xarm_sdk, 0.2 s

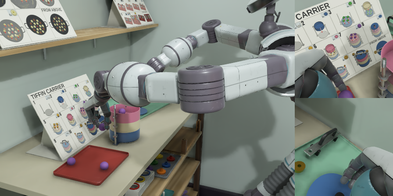R 773 -284 57, 0 1 -100, 99 -17 0, 51, tips 21 22 153, 30 93 155, 6 93 155. L 763 247 132, -15 -22 -96, -95 29 8, 14, tips 22 -33 153, 23 -81 155, 9 -56 79. Base. Camera 280 1416 635, 23 -93 -29, -97 -24 1
right.set_servo_cartesian([773.1, -284.0, 57.1, -179.7, -0.3, 80.3])
right.set_gripper_position(361)
right.move_thumb(21.5, 22.4, 153.1)
right.move_index(29.9, 93.2, 154.7)
right.move_middle(5.8, 93.3, 154.5)
left.set_servo_cartesian([763.2, 246.8, 131.9, 175.4, -14.8, -105.6])
left.set_gripper_position(104)
left.move_thumb(21.5, -33.4, 153.1)
left.move_index(22.9, -80.8, 155.3)
left.move_middle(9.1, -55.7, 78.7)
base.move(0.0, 0.0, 0.0)

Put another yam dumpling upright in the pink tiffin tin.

right.set_servo_cartesian([773.4, -284.1, 57.6, -179.7, -0.3, 80.3])
right.set_gripper_position(359)
right.move_thumb(21.4, 22.7, 153.1)
right.move_index(29.8, 93.0, 155.0)
right.move_middle(5.8, 93.1, 155.2)
left.set_servo_cartesian([759.2, 236.2, 187.0, 175.1, -15.2, -111.6])
left.set_gripper_position(4)
left.move_thumb(22.5, -43.5, 151.1)
left.move_index(24.2, -70.7, 153.0)
left.move_middle(9.1, -55.9, 78.3)
base.move(-0.1, 0.0, 0.0)
